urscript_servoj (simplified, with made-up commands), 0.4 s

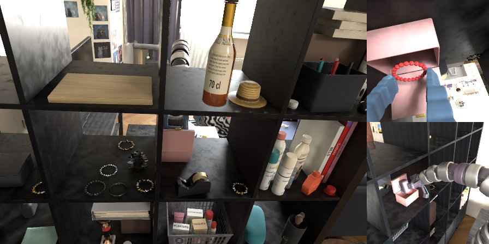R joints -39 -5 -1 28 15 11 -14, 405 366 103, 51 58 -63, -72 69 5, 61. Torso joints 61. Camera 1086 867 660, -69 -52 -51, -64 76 9
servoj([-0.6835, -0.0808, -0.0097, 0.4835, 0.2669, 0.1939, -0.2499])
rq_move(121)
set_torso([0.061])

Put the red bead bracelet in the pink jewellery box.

servoj([-0.6790, -0.0524, -0.0331, 0.4768, 0.2928, 0.2011, -0.2227])
rq_move(142)
